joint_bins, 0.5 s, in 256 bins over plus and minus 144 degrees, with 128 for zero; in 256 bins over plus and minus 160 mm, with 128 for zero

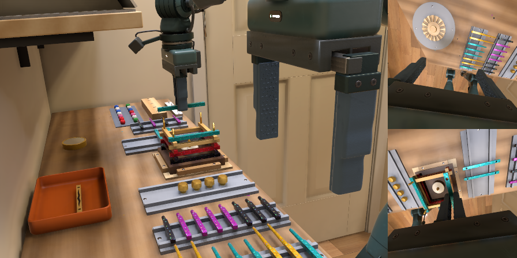R joints 105 50 -116 88 -80 77 33, 509 -307 111, 0 0 -100, 2 -100 0, 7. L joints 111 36 -110 82 -72 86 -138, 533 207 201, 0 0 -100, 0 -100 0, 110. Torso joints 367. Base. Camera 695 470 322, -25 -91 -32, -96 28 -6

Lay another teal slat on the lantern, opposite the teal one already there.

127 128 128 128 128 127 128 0 128 128 128 128 128 128 128 255 128 128 128 128
